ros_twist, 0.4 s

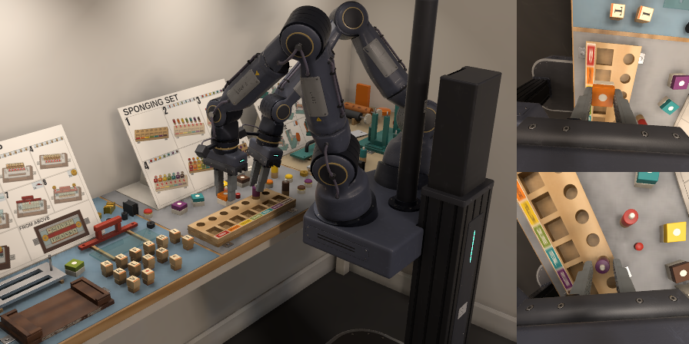R 349 162 64, 8 24 -97, 94 -34 0, 30. L 299 337 113, 0 0 -100, 100 0 0, 31. Base. Camera -778 1435 840, 61 -69 -40, -75 -66 1

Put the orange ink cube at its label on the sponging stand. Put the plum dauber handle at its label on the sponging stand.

right_twist: {linear: {x: -0.017, y: -0.121, z: 0.064}, angular: {x: -0.12, y: 0.04, z: 0.21}}
right_gripper: {position: 0.029}
left_twist: {linear: {x: 0.001, y: -0.001, z: -0.112}, angular: {x: 0.02, y: 0.01, z: 0.00}}
left_gripper: {position: 0.000}
cmd_vel: {linear: {x: 0.000, y: 0.000}, angular: {z: 0.000}}
